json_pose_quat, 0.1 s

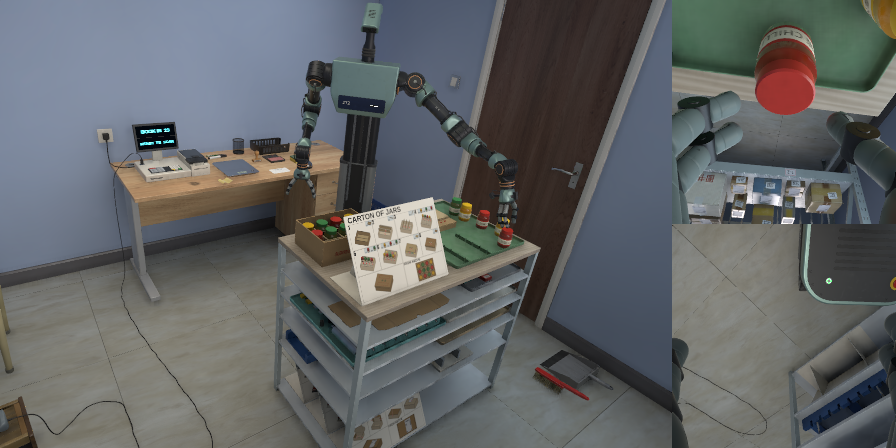R 98 -277 802, 0 1 -100, -9 100 1, 126, tips 0 -75 146, 12 74 147, -12 74 147. L 484 725 978, 22 25 -94, -77 64 -1, 57, tips 0 38 145, 12 -36 146, -12 -36 146. Base. Camera 2294 204 1751, -89 -11 -45, -17 98 9
{"right": {"position": [0.098, -0.277, 0.802], "rotation": [0.001, -0.043, 0.999, 0.004], "gripper": 0.126, "thumb": [0.000, -0.075, 0.146], "index": [0.012, 0.074, 0.147], "middle": [-0.012, 0.074, 0.147]}, "left": {"position": [0.484, 0.725, 0.978], "rotation": [0.157, -0.419, 0.892, 0.069], "gripper": 0.057, "thumb": [0.000, 0.038, 0.145], "index": [0.012, -0.036, 0.146], "middle": [-0.012, -0.036, 0.146]}, "base": [0.000, 0.000, 0.000]}

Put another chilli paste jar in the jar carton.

{"right": {"position": [0.098, -0.278, 0.802], "rotation": [0.001, -0.043, 0.999, 0.005]}, "left": {"position": [0.484, 0.725, 0.973], "rotation": [0.157, -0.418, 0.892, 0.073], "index": [0.012, -0.036, 0.147], "middle": [-0.012, -0.037, 0.147]}}
